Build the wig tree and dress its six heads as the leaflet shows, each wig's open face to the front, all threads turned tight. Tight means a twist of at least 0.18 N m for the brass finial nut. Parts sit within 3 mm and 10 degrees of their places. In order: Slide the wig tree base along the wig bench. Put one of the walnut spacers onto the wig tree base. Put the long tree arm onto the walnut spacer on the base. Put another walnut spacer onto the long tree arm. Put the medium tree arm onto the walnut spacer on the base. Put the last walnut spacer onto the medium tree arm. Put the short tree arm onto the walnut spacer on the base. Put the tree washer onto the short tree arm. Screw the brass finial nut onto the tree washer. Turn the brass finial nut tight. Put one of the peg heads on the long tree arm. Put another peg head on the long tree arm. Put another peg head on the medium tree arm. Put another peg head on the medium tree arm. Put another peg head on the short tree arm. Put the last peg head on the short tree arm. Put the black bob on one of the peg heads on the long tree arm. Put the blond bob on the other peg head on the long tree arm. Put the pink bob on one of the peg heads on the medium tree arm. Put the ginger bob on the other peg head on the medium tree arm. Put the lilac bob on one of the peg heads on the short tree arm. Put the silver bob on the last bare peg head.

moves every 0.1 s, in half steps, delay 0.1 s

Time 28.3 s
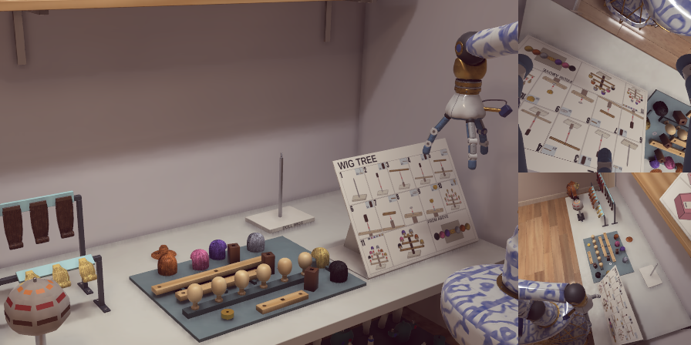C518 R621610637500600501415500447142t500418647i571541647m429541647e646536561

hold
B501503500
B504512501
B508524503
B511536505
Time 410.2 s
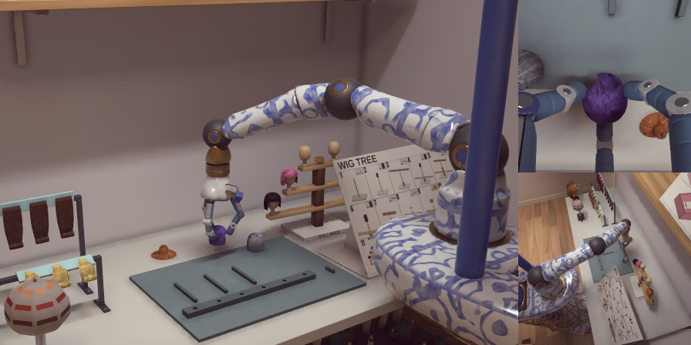C518 R475665647499600499401499489042t500471646i525514647m476514647e550576627

R524472520500518500500
R539454532500532500500
R549444538500542500500
R555434545500548500500
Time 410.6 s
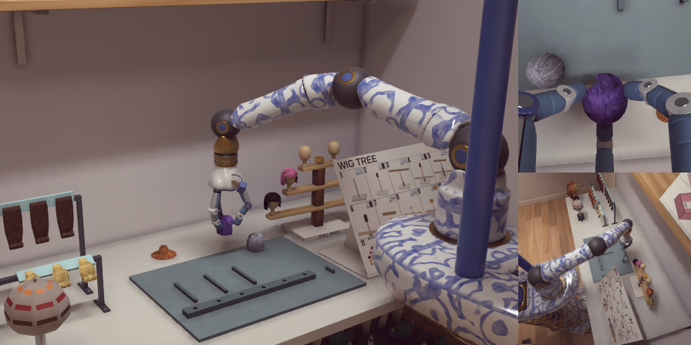C518 R481658652499600500400499507042t500471646i525514647m476514647e554570630

R560428549500550500500
R562428552500552500500
R561426552500554500500
R560426549500552500500e547454505
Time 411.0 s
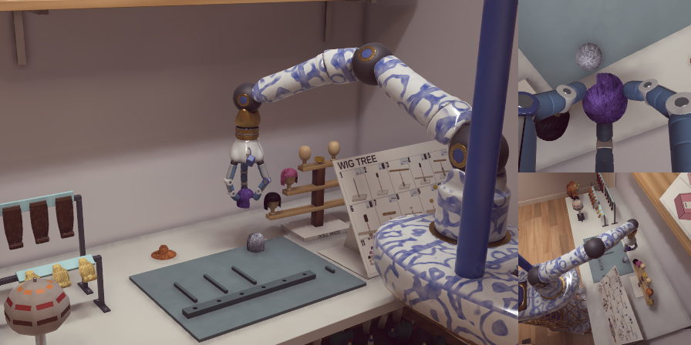C518 R492645662498600501408498539042t500471646i525514647m476514647e565557633

R561426547498552499500
R558426548498552499500
R558424548500552500500
R557424548500552500500
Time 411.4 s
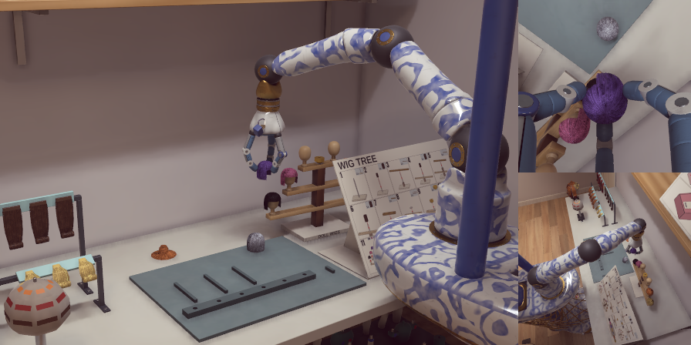C518 R506627673498600501433498575042t500471646i525514647m476514647e575547633

R558428548500552500500
R562436550500552500500
R562450550500550500500
R562472550500546500500
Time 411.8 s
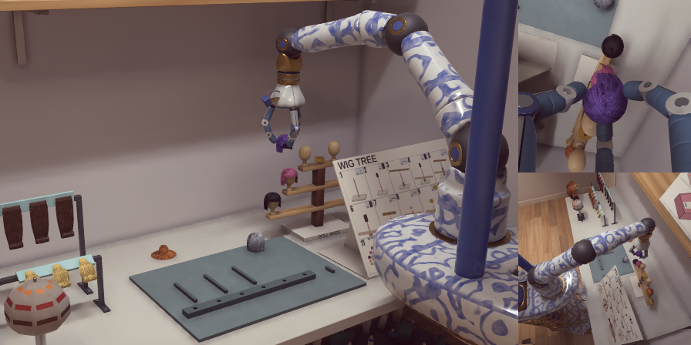C518 R519612684497600502467497594042t500471646i525514647m476514647e582540631

R558494548500542500500e527504513
R547504540500532500500
R533508526500520500500
R516506513500510500500
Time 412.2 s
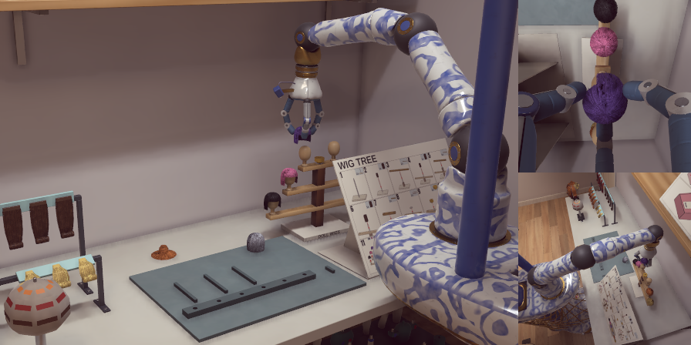C518 R530610693497600502492498600042t500471646i525514647m476514647e587540633

hold
hold
hold
R500512496
